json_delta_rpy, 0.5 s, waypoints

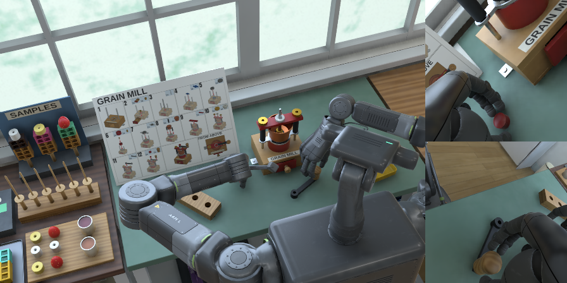R 427 -138 49, 0 0 -100, -43 90 0, 36, tips 15 20 124, 24 70 126, 6 72 125, -10 40 66, -21 39 59. L 485 83 17, -1 1 -100, -96 27 1, 28, tips 15 -24 124, 24 -68 125, 6 -67 126, -10 -40 66, -21 -39 59. Base. Camera -462 348 1387, 63 -12 -77, -26 -96 -7

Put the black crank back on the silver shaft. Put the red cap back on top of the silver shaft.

{"right": {"position": {"x": -0.5, "y": 0.4, "z": -1.4}, "rotation": {"roll": 0.0, "pitch": -0.1, "yaw": 0.0}, "grip": 0.22, "thumb": {"thumb_x": 0.1, "thumb_y": 4.5, "thumb_z": 0.1}, "index": {"index_x": 0.1, "index_y": -8.4, "index_z": -0.3}, "middle": {"middle_x": 0.0, "middle_y": -9.6, "middle_z": 0.0}, "ring": {"ring_x": -0.1, "ring_y": -0.1, "ring_z": -0.6}, "little": {"little_x": 0.3, "little_y": 0.0, "little_z": 0.1}}, "left": {"position": {"x": 0.2, "y": 0.4, "z": -1.2}, "rotation": {"roll": 0.0, "pitch": -0.1, "yaw": 0.0}, "grip": 0.01, "thumb": {"thumb_x": 0.1, "thumb_y": -8.4, "thumb_z": 0.1}, "index": {"index_x": 0.1, "index_y": 9.6, "index_z": 0.1}, "middle": {"middle_x": 0.0, "middle_y": 11.4, "middle_z": -0.4}, "ring": {"ring_x": 0.0, "ring_y": 0.1, "ring_z": -0.8}, "little": {"little_x": -0.3, "little_y": -0.4, "little_z": -0.3}}, "base": {"forward": -0.2, "left": 0.0, "turn_left": 0.0}}
